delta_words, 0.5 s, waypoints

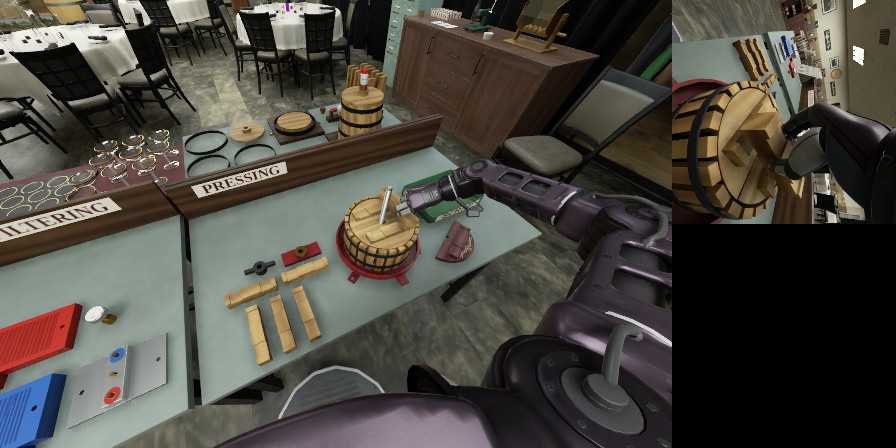R 191 483 429, -32 85 41, -90 -15 -41, 26, tips 13 19 104, 19 58 105, 5 58 105, -9 35 47, -18 35 42. Base. Head -14 52. Camera 1447, 0 78 62, 100 0 0

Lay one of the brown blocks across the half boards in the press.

R down 12 tipaway 1 ccw 1 close 15t502524492i500489497m499487496r501499501l501499501 B500500500
